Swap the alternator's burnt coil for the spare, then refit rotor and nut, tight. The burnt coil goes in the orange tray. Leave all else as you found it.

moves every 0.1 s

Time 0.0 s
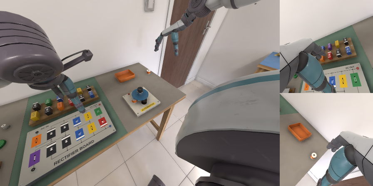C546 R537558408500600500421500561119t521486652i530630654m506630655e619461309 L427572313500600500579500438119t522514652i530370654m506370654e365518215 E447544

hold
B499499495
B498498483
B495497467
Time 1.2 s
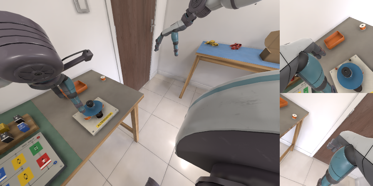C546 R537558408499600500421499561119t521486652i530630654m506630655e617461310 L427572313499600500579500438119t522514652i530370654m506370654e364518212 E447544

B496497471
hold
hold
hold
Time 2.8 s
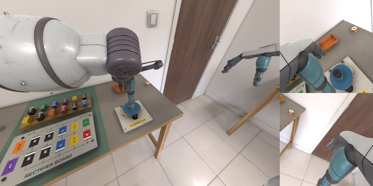C540 R624560357500600500465500594119t521486652i530630654m506630655e642463229 L481574335500600500534500406119t522514652i530370654m506370654e377520285 E479539

hold
hold
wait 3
R499500501
R497499502501500501500
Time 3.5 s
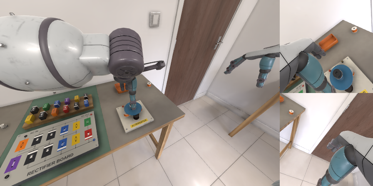C540 R625560356500600500466500594119t521486652i530630654m506630655e641463228 L482574335500600500533500406119t522514652i530370654m506370654e377520286 E480539

R495498504503500503500
R492496507505499505500e507508497
R489494510507499506500e508510497
R485492512508499507500e509512496
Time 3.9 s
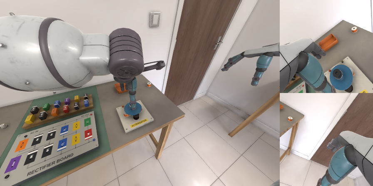C540 R621558360493599508465490593119t521486652i530630654m506630655e644465227 L482574335500600500533500406119t522514652i530370654m506370654e377520286 E480539

R482490514510499508500e512517495
R481486516512500510500e514519495
R481483518513501511500e516522495
R480481520514501512500e518526496
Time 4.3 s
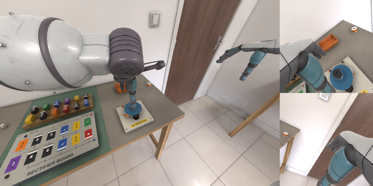C540 R613552367480595524468470590119t521486652i530630654m506630655e649472225 L482574335500600500533500406119t522514652i530370654m506370654e377520286 E480539

R480478521515502512500e518529497
R480475521515503513500e519531498
R481472521515504514500e519533499
R483471520515505514500e519536501
